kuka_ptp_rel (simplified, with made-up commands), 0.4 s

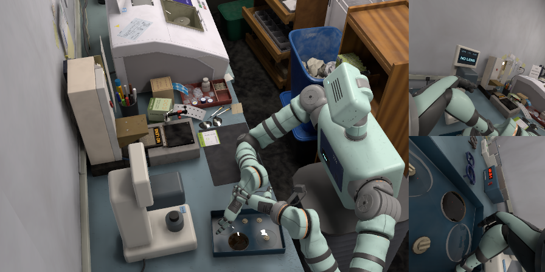R joints 60 14 -47 108 57 -115 53, 484 53 38, 31 -24 -92, 66 75 2, 56, tips 13 -7 104, 13 86 105, 6 36 63. L joints 45 62 3 131 108 -71 98, 416 127 300, -7 -90 -44, -99 13 -11, 81, tips 13 10 103, 18 -89 104, 3 -89 105. Torso joints 229. Camera 686 897 1387, -12 -68 -73, -98 20 -3

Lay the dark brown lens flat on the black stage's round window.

R: PTP_REL {A1 2.03, A2 2.89, A3 2.40, A4 1.41, A5 6.93, A6 7.90, A7 -14.68}
R: GRIP(60.9)
R: SET_thumb({thumb_x 0.0, thumb_y -3.0, thumb_z -1.0})
R: SET_index({index_x 0.0, index_y 3.0, index_z -1.0})
L: PTP_REL {A1 0.06, A2 0.00, A3 -0.06, A4 0.00, A5 -0.04, A6 0.00, A7 0.04}
